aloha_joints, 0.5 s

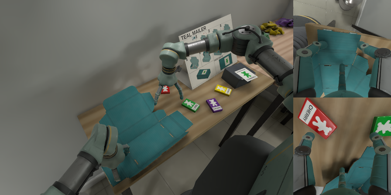R joints 96 36 -108 84 -107 88 49, 563 -220 47, 0 6 -100, -87 48 3, 142, tips 0 -82 147, 71 41 146, -71 41 146. L joints 84 42 -94 111 -131 96 72, 481 179 24, 10 -4 -99, 86 51 6, 85, tips 0 51 146, 44 -26 147, -44 -25 146. Torso joints 359. Base. Camera 200 252 675, 49 -46 -74, -71 -70 -4
[1.467, 0.731, -1.635, 1.944, -2.285, 1.681, 1.261, 0.60, 0.000, 0.051, 0.146, 0.044, -0.026, 0.147, -0.044, -0.025, 0.146, 1.679, 0.632, -1.884, 1.468, -1.865, 1.534, 0.856, 1.00, 0.000, -0.082, 0.147, 0.071, 0.041, 0.146, -0.071, 0.041, 0.146, 0.359, 0.000, 0.000, 0.000]

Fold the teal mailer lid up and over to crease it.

[1.455, 0.738, -1.632, 1.952, -2.295, 1.665, 1.271, 0.61, 0.000, 0.051, 0.146, 0.045, -0.027, 0.147, -0.044, -0.026, 0.147, 1.656, 0.501, -1.875, 1.228, -1.826, 1.556, 0.738, 1.00, 0.000, -0.082, 0.147, 0.071, 0.041, 0.146, -0.071, 0.041, 0.146, 0.359, 0.000, 0.000, 0.000]
